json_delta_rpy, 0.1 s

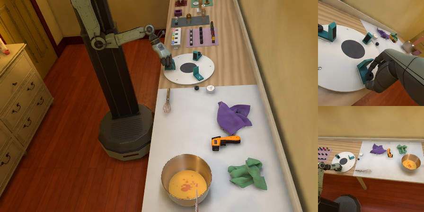R 161 430 37, 0 0 -100, 88 47 0, 19, tips 15 29 148, 26 80 150, 8 54 84, -14 51 75. Base. Camera 1621 335 1074, -72 -1 -70, 12 98 -14

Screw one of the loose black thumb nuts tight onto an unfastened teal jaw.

{"arm": {"grip": 0.06, "thumb": {"thumb_x": -2.9, "thumb_y": 3.1, "thumb_z": -0.2}, "index": {"index_x": 3.6, "index_y": -3.2, "index_z": -0.2}}}
